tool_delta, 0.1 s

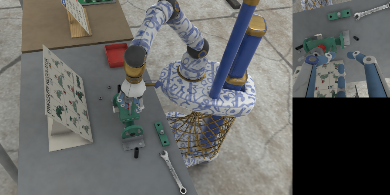R 1 816 661, 0 100 -1, -40 -1 -91, 35, tips 0 -25 147, 22 13 147, -22 13 147. Base. Camera 1063, 5 76 65, 100 -7 0

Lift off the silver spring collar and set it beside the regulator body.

R468460492501500490499t500500500i500500500m500500500 B500500500
